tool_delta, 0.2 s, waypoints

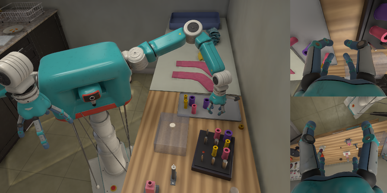R -344 483 435, 0 100 0, 95 0 32, 126, tips 0 -73 123, 72 0 123, 0 72 123, -72 0 123. L 312 847 817, 0 100 1, 41 1 -91, 41, tips 0 28 123, 27 0 123, 0 -27 123, -27 0 123. Base. Camera 969, -5 66 75, 100 8 0

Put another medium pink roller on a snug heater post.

R500500500500500500500 L532459507500500500500t500499500i499500500m500500500r501500500 B500500500
